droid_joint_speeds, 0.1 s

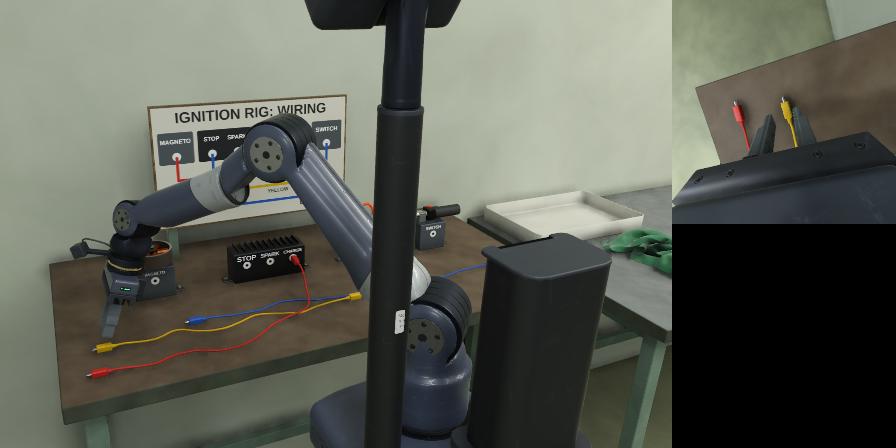R joints -43 51 64 18 52 -55, 466 460 53, 0 34 -94, 100 -1 0, 28. Torso joints 483. Base. Camera -664 527 688, 84 -41 -37, -43 -90 2

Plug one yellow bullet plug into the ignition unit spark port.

[0.03, 0.12, 0.08, 0.10, -0.20, -0.14, 0.75, 0.000, 0.000, 0.000, 0.00]
